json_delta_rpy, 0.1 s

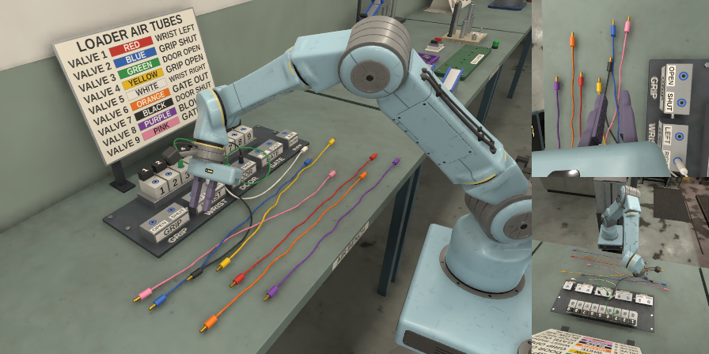R 604 260 979, -3 57 -82, 100 6 0, 19. Base. Camera 160 735 1472, 42 -71 -57, -87 -49 -3

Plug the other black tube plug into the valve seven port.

{"arm": {"position": {"x": -5.5, "y": 4.1, "z": -8.8}, "rotation": {"roll": 2.7, "pitch": 0.0, "yaw": -3.1}}}
